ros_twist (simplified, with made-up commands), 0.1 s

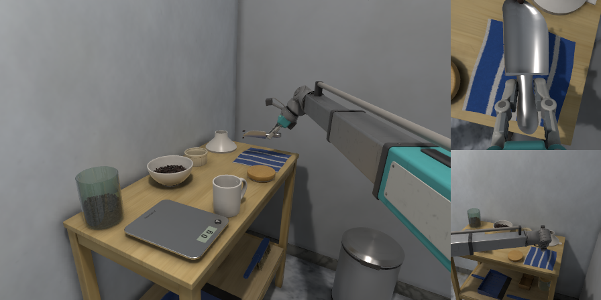R 1029 -162 107, 35 49 -80, 88 -46 10, 17. Camera 62 306 458, 89 -26 -37, -28 -96 1

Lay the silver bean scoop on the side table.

twist: {linear: {x: 0.004, y: 0.000, z: -0.087}, angular: {x: 0.00, y: 0.00, z: 0.00}}
gripper: {position: 0.000}
